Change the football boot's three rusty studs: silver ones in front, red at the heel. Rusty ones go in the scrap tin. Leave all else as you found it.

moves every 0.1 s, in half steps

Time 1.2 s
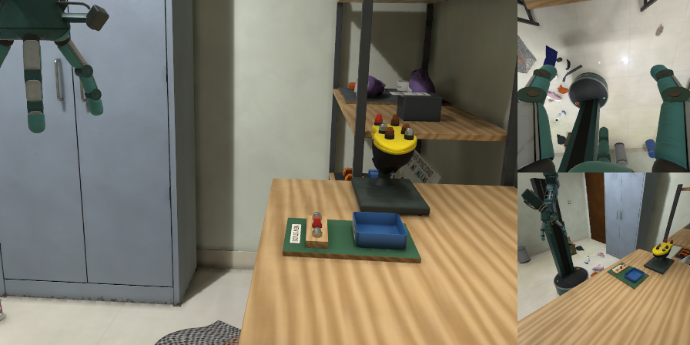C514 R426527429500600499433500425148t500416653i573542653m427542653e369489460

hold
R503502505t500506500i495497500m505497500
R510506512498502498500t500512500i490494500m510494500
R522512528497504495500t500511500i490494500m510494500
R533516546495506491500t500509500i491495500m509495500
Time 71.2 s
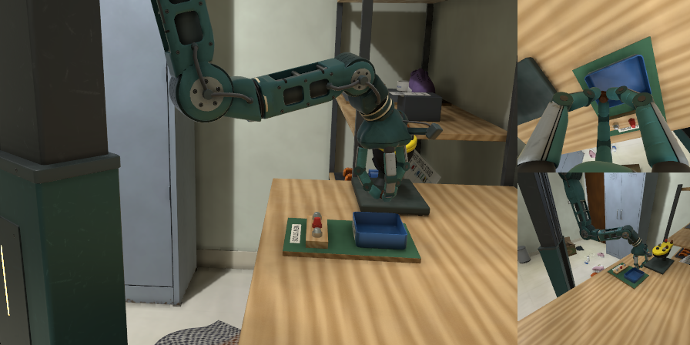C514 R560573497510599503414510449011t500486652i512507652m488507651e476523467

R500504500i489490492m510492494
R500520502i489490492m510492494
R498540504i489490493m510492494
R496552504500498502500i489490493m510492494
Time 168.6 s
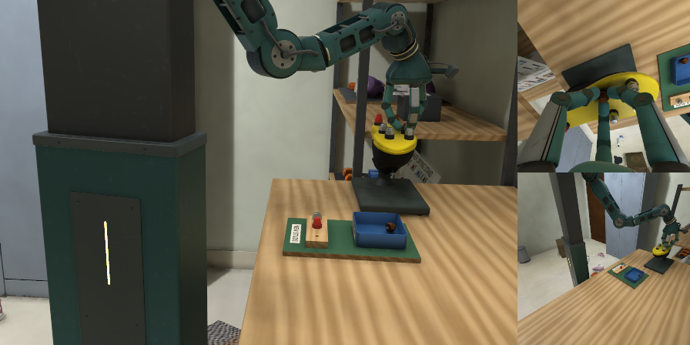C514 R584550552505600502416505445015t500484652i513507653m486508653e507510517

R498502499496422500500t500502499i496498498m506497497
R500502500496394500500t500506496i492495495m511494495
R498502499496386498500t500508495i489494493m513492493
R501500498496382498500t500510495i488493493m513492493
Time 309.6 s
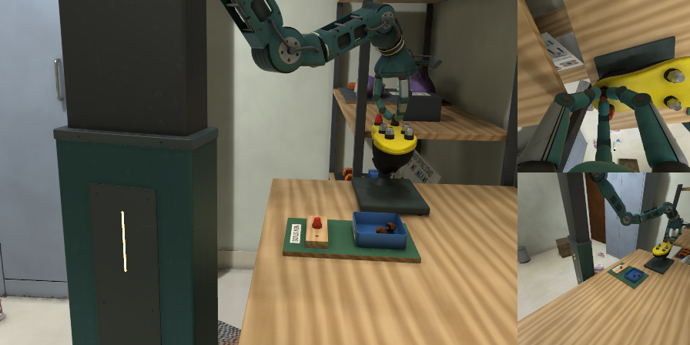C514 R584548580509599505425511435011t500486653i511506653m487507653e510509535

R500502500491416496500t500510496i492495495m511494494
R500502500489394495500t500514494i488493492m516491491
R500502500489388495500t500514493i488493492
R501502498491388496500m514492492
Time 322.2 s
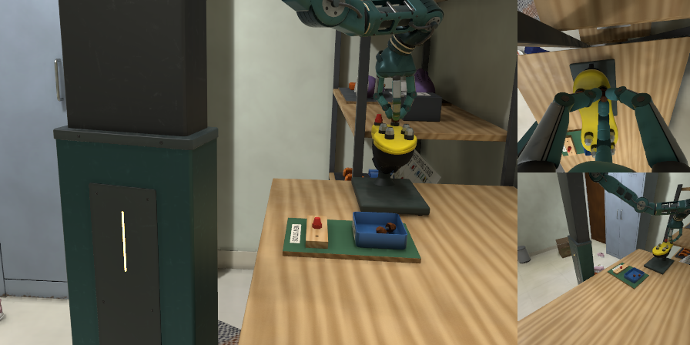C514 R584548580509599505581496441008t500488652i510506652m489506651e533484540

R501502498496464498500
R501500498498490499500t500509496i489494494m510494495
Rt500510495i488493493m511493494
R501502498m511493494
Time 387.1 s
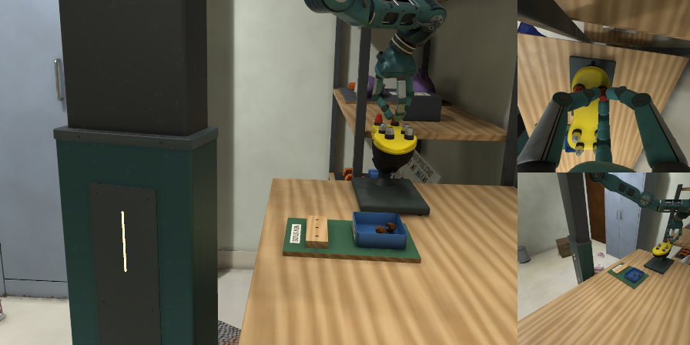C514 R585548580509599505588495452010t500486652i511506652m489506652e535479542

R500502500505564503500t500511494i486492491m514492491
R500500500507594504500m513492492
R500500500511606505500t500510495
R500500500511612505500m512493493
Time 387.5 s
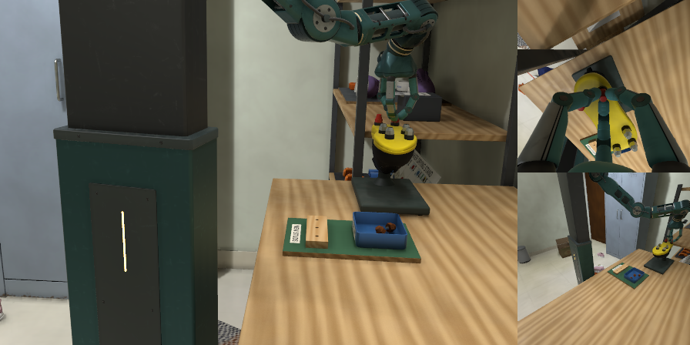C514 R585548580509600505540501409008t500486652i510506652m490506652e527493537

R500500500511612505500i487493493
R500500500512612504500
R500500500512612504500
R500500500511612505500
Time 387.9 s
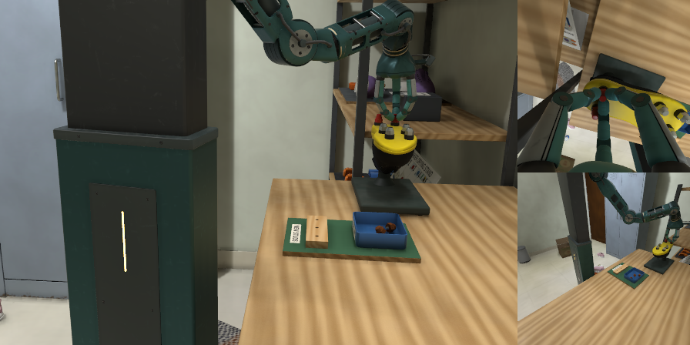C514 R584548580509599505463508407008t500486652i510506652m490506652e516505533

R502502501511612505500
R501500503509592504500
R501500503504552500500
hold
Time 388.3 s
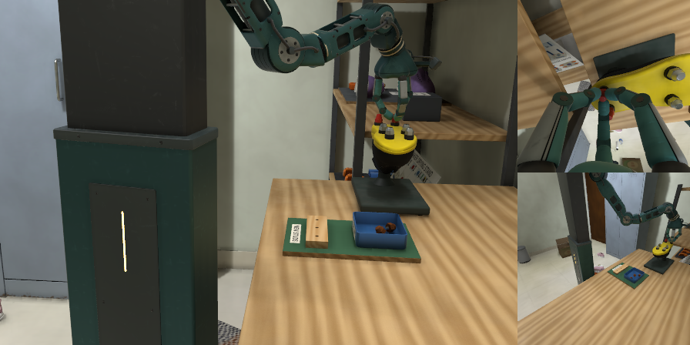C514 R584548580509599505422510439008t500487652i510506652m489506652e510509535

hold
hold
Rt500506497i493496496m507496496
R502500501500496500500t500501500i499500500m501500500
R502500501500494500500t500499500i501500500m499500500
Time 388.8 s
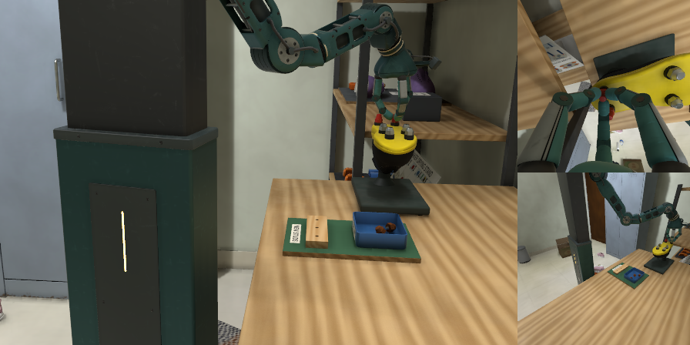C514 R584548580510599505422511438010t500486652i510506652m488507652e509509535

R502500501499488502500t500498500i501501500m499501500
R502500501496452500500t500498499i502501499m499501499
R502500501492414498500t500497500m499501500
R500502500489392495500t500499500i502501500m498501500
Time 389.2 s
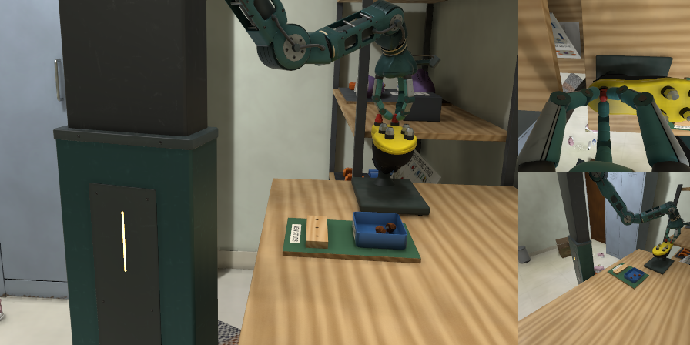C514 R585548580509600504453508412014t500483652i512507651m486508652e512507534

R500502500489388495500
R500500500491386496500i501500500
R503498499491386496500i502501500
R502498501491386496500t500499500
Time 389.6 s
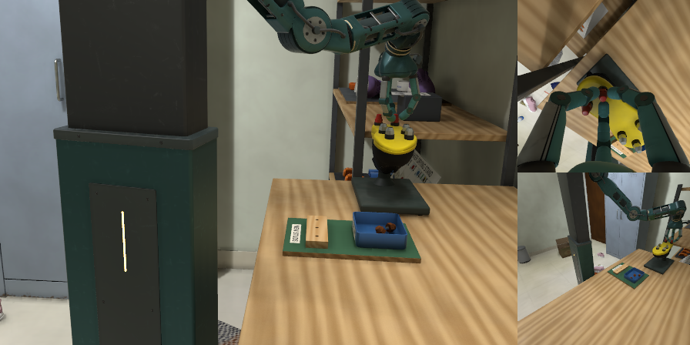C514 R585548580509599504531501405016t500483652i514508652m485508652e523499535

R502498501491388496500
R500498500491394496500m499500500
R500500500491400496500
R499500502495428497500
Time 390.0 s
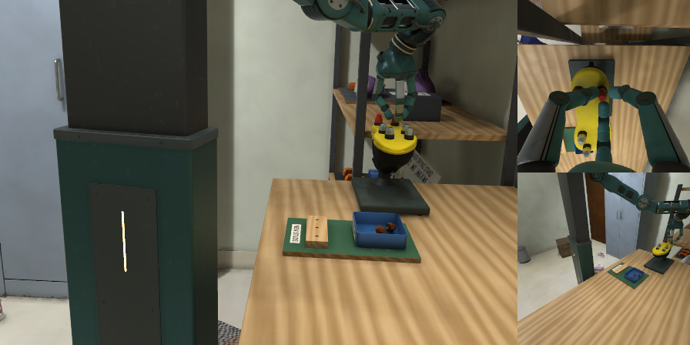C514 R585548580509599505586495449018t500482652i515509652m485509652e534483541

R497498501498466499500
hold
hold
hold
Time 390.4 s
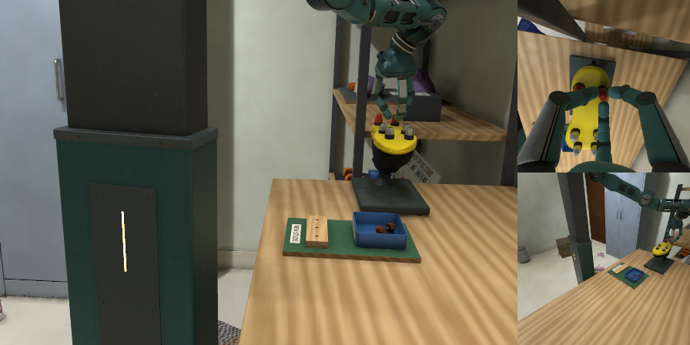C514 R585548580509599505590494456018t500482652i515509652m485509652e536478542

hold
R499502502t500503500i498499500m503498500
R499502502500502500500t500504500i497498500m504498500
R500502500500504500500
Rt500504500i497498500m504498500
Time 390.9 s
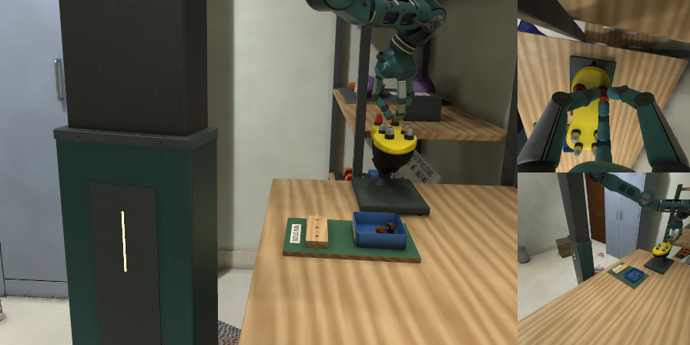C514 R584548580509599505589494455012t500485652i513507652m487507652e536478542

R500500500500504500500t500499500i497498500m500500501
R500500500500510500500i497498500m499500500
R502502501504542502500t500504498i496498498m505497497
R500502500507578504500t500509497i492495495m510494494
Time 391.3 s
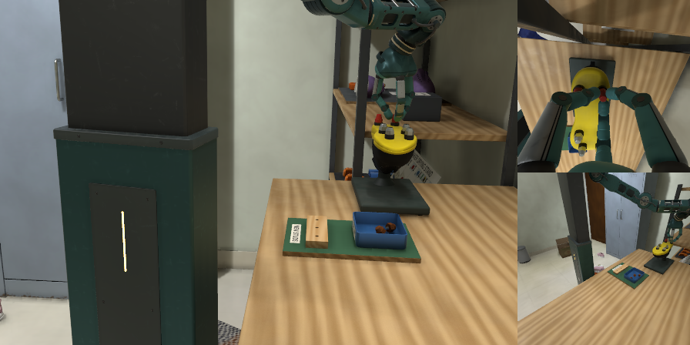C514 R585548580509599505583495444011t500485652i511506652m488507653e534482541

R498502499509600504500t500509496i492495494m511493494
R498500499511610505500t500510495i491495494m512493493
R498502499511612505500t500510495i490494494m513493493
R500502500511612505500t500511495i489494494
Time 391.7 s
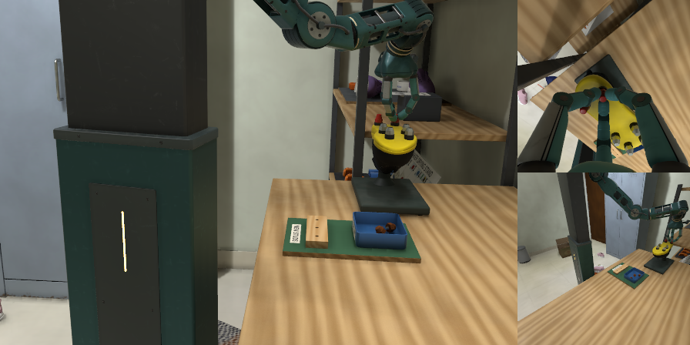C514 R585548580509600504523502403009t500486652i510506651m489506652e523498535

R499500502512612504500
R499500502512614504500i490494494
R499502502510612503500
R501502503509608504500
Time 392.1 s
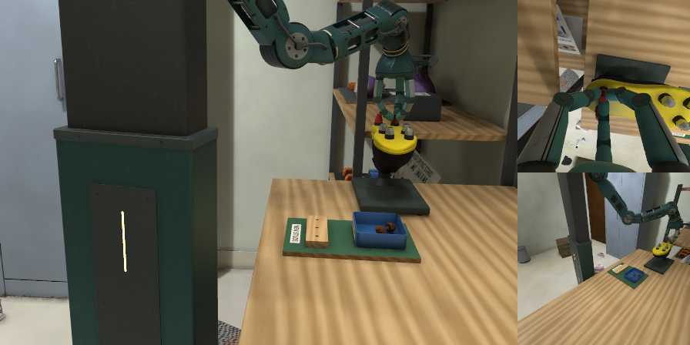C514 R584548580509600505447508415008t500486652i509505651m489506652e513507534

R501500503508578502500
R501500503504536500500
hold
hold
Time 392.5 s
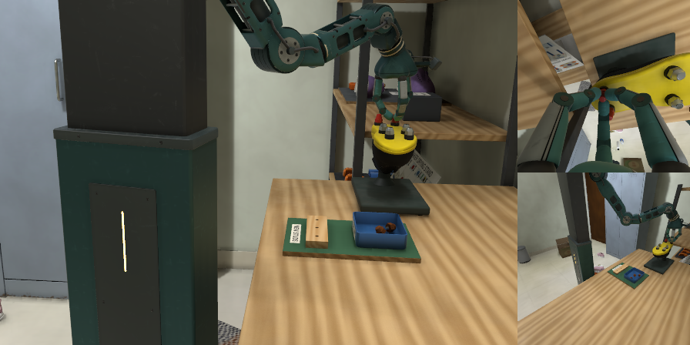C514 R584548580509599505422510439008t500486652i509505651m489506652e509509535

Rt500510495i492495495m511494494
R501500503498496499500t500504498i497498498m505497498
Rt500499500i501500500m499500500
R501500503498488499500t500499500
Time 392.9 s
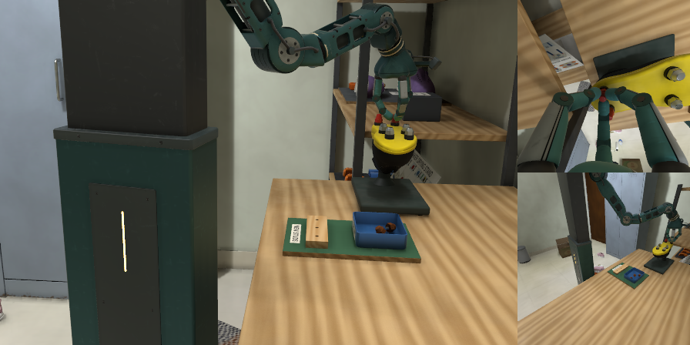C514 R584548580509599505422510438010t500486653i510506651m488507652e509509535

R502500501496454498500t500498500i501501500m498501500
R502500501493416496500t500498500i501501500m498501500
R503500499491394496500t500497500
R501502498489390495500t500498500i501501499m498501500
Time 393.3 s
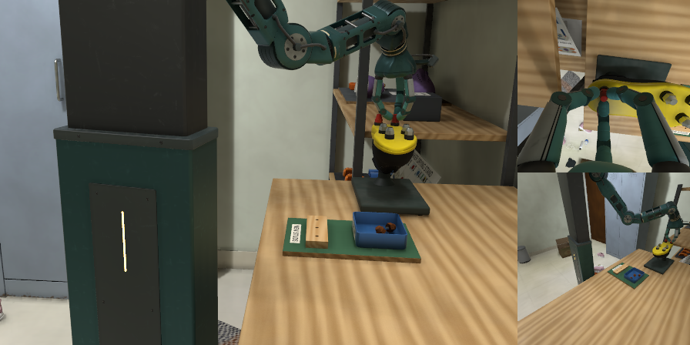C514 R584548580509599504461508408014t500483653i512507652m487508652e514506534

R500500500489388495500
R502500501491388496500
R502498501491390496500i501501501
R502498501491398496500i502501501
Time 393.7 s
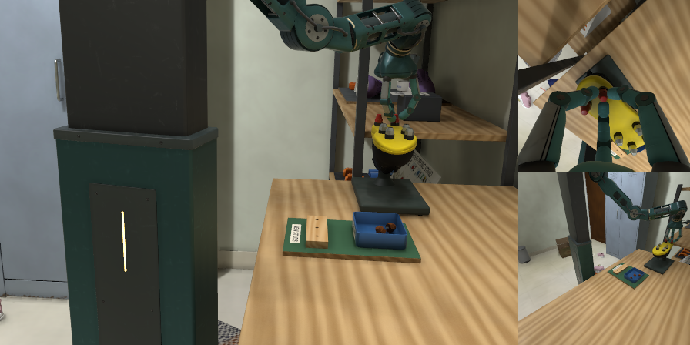C514 R585548580509599505537501407016t500482653i513508651m485508652e525496536

R500498500495432497500m499501500
Ri502501501
R498500499500496500500
hold
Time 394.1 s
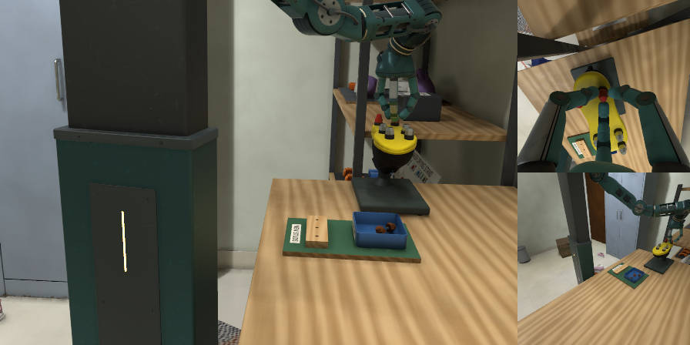C514 R585548580509599505563498423019t500482653i515509652m485509652e530490538

Rt500503500i499499500m502499500
R500500500500502500500t500505500i496498500m504498500
Rt500505500
R500502500500504500500t500505500i496498500m504498500
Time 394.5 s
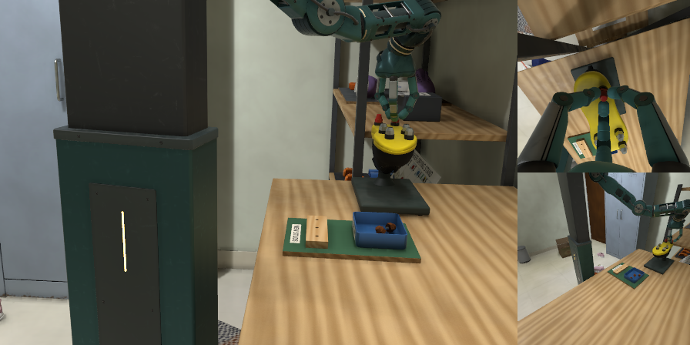C514 R584548580509599505563498422013t500486653i513507652m487507652e529490538

R500502500500504500500t500500499i496498500m504498500
R501502498500504500500t500502499i499500500m501500500
R501502498500510500500t500506497i495497497m505497497
R502502501504546502500t500510496i490494494m510494494
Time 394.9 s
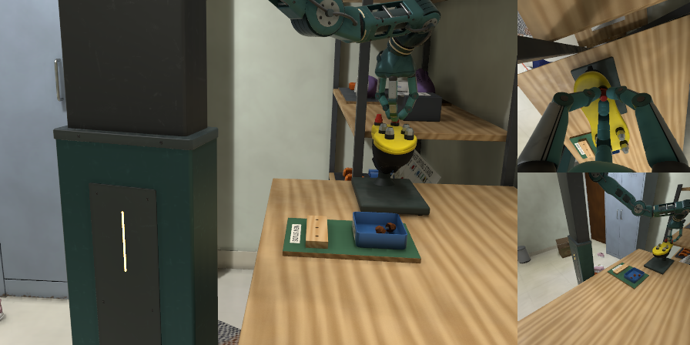C514 R584548580509599505559499420010t500486653i512507653m488507653e529491537

R502502501507584504500t500513494i487492492m513492492
R501502498511604505500
R501502498511610505500
R500502500511612505500m512493493
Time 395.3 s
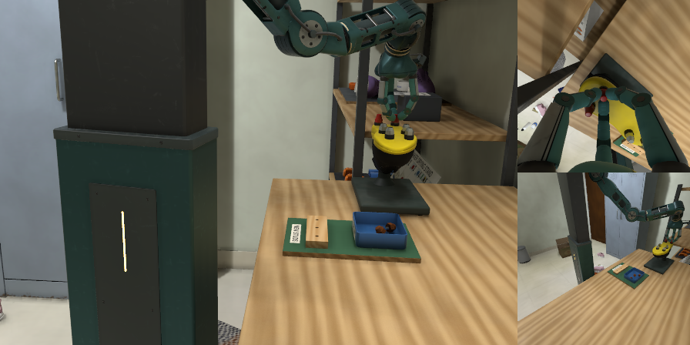C514 R584548580508600505498505400008t500487652i511506652m489506652e520502534

R500502500509610504500
R500502500510610503500
R500500500510602503500
R502500501506568501500
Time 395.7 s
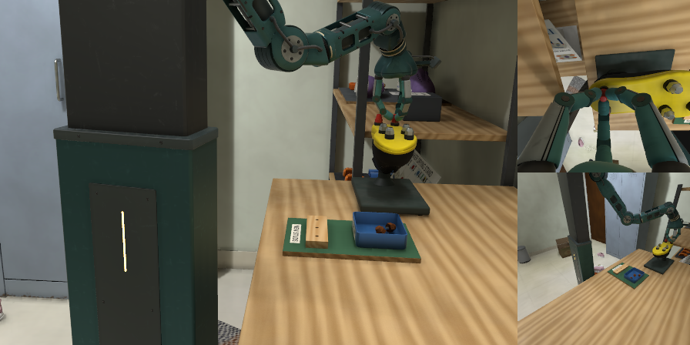C514 R584548580509599505430510429008t500487653i510506652m489506652e510509535

hold
hold
hold
Rt500506498i494496497m506496497
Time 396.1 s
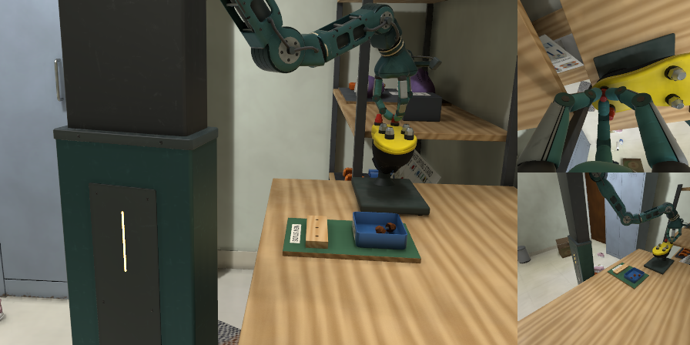C514 R584548580509599505422510438008t500488652i510506652m489506652e510509535

R500500500500498500500t500499500i499500500m501500500
R500500500500496500500i501500500m499500500
R502500501500488500500t500499500i501501500m499501500
R502500501496454498500t500498499i502501499m498501499
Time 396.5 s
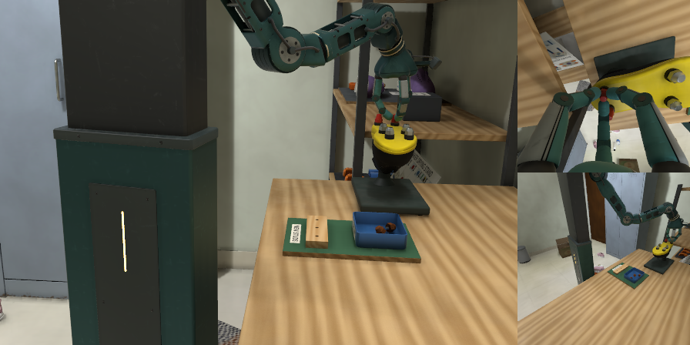C514 R584548580509599505426510433012t500486653i512507652m487507652e510509535

R500500500493414496500t500497500i502501500m498501500
R501500498489392495500i503502500m497502500
R501502498489386495500i501501500m497502500
R502500501491386496500t500499500m498501500
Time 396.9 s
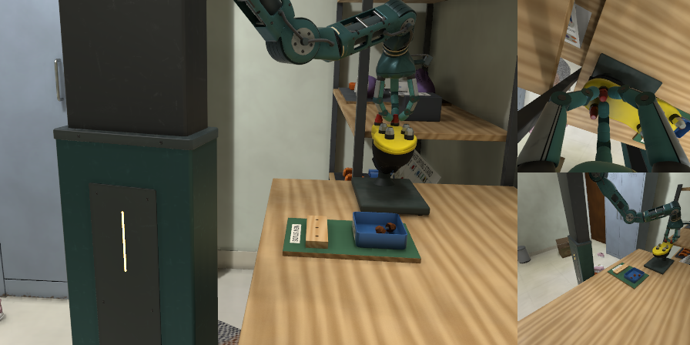C514 R584548580509599504491505400017t500483653i514508652m485509652e517504534

R502498501491388496500i501500500
R502498501492388494500
R502498501490388493500
R500500500489392495500m500500501
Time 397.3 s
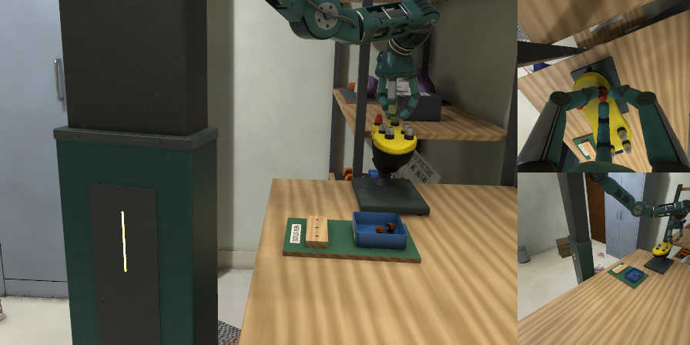C514 R585548580510599505565497424018t500482653i515509652m485509652e528492537

R500498500491400496500i501500501
R499498502494430499500
R497500501498466499500
R498502499498492499500
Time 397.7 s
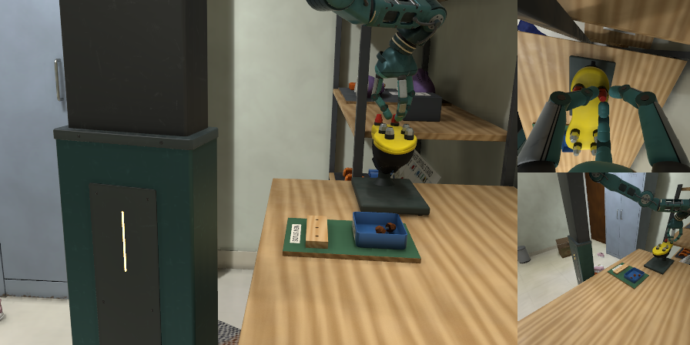C514 R585548580509599506590494456019t500482653i516509653m484509653e536478543

hold
hold
R500500500t500502500i498499500m502499500
R500500500500502500500t500506500i495497500m505497500
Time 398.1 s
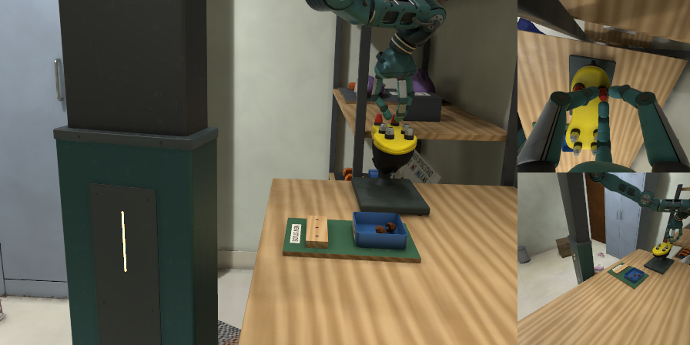C514 R585548580509599505590494456017t500483653i515509653m485509653e536478543

R500500500502504501500
Rt500503500i495497500m505497500
R500500500500504500500t500500499i495497499m501499499
R500502500500510500500t500505498i496498498m504498498
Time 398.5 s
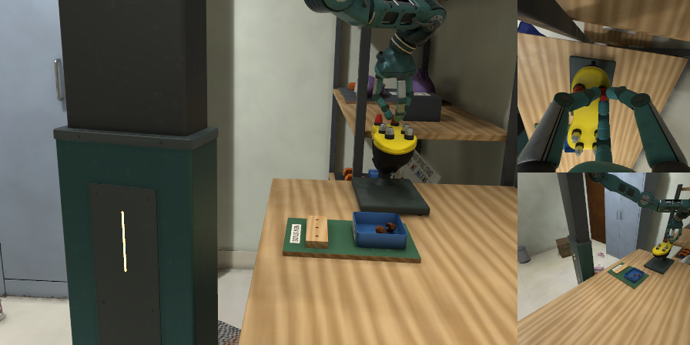C514 R584548580509599505588494453011t500485653i511506654m488507653e535479542

R500502500504542502500t500509496i491495495m509495495
R500502500507578504500t500511495i490494493m511493493
R500502500509602504500t500511495i489494493m512493493
R500502500511610505500t500512494i488493492m513492492
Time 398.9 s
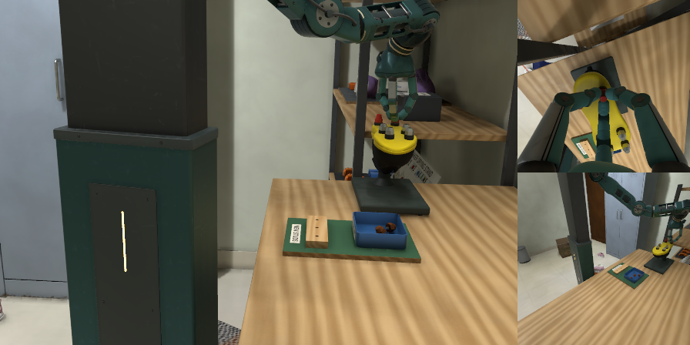C514 R585548580509599504551499414008t500487653i510506652m489506652e529491538

R500500500511612505500t500513494i487492492m514492492
R500502500511612505500
R500502500511612505500
R500502500512612504500m514491492
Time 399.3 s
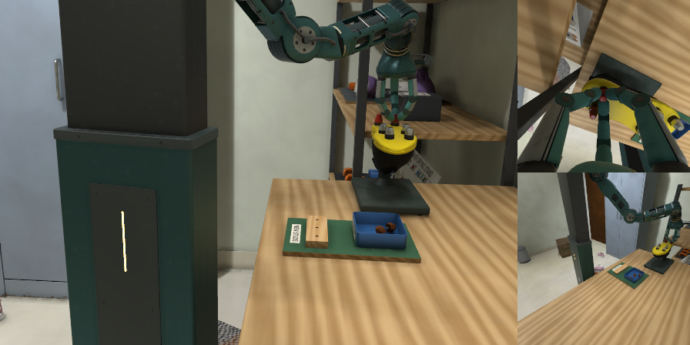C514 R584548580508600505474507404008t500487653i510506652m489506652e518504534

R500502500512612504500
R500502500511608505500
R501500503507576504500
R501500503503536499500
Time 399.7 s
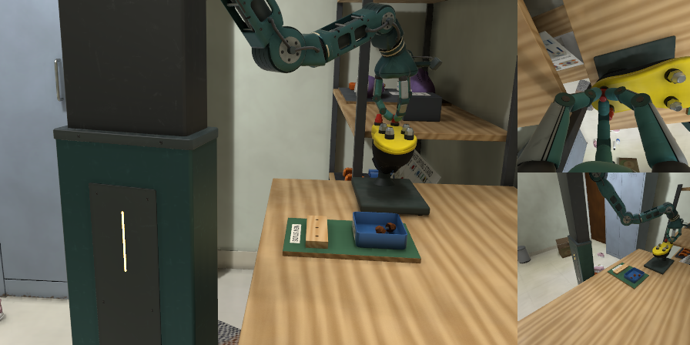C514 R584548580509599505423510438008t500487653i510506652m489506652e510509535

hold
R502500501500500500500
hold
Ri488492493m514491492
Rt500511494i490494494m512492493
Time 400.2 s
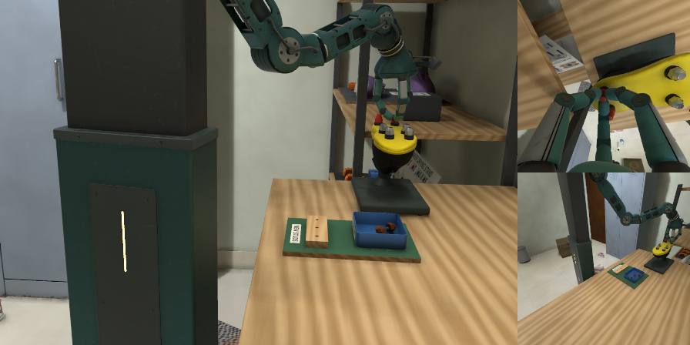C514 R584548580509599505421510439008t500487653i510506652m489506652e509509535

R502500501500498500500t500505498i496497498m505497498
R502500501500496500500t500499500i501500500m499500500
hold
R502500501499492502500t500498500i501501500m499501500
R500500500496460500500t500498500i502501500m499501500
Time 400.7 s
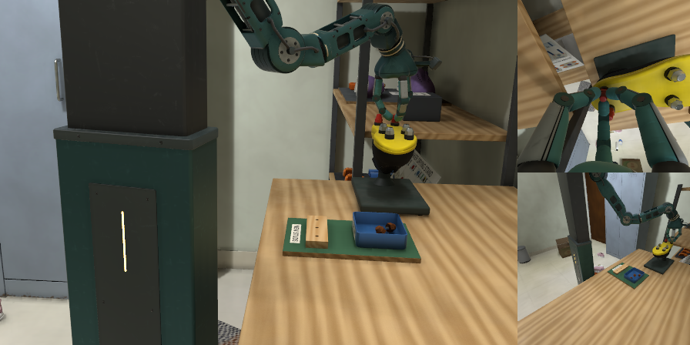C514 R584548580509599505423510437012t500485653i511507652m487508653e510509535

R500500500493420496500t500496500i504502500m497502500
R500502500491394496500m497502499
R498502499489388495500
R500500500491386496500i501500500m497502500
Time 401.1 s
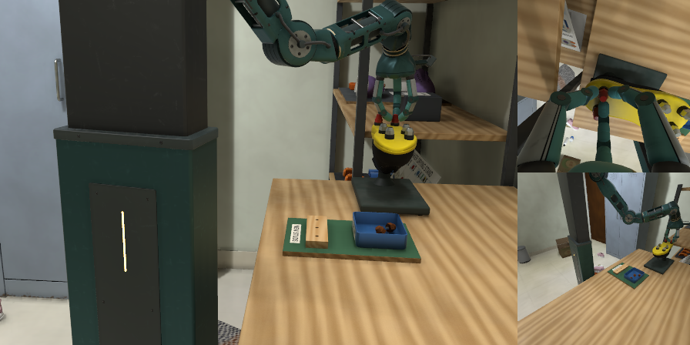C514 R584548580509600504477506403019t500482653i515509652m485509652e516505534

R502498501492386494500m499500500
R502498501492386494500t500500499
R502500501489388495500
R502498501489394495500i501500500
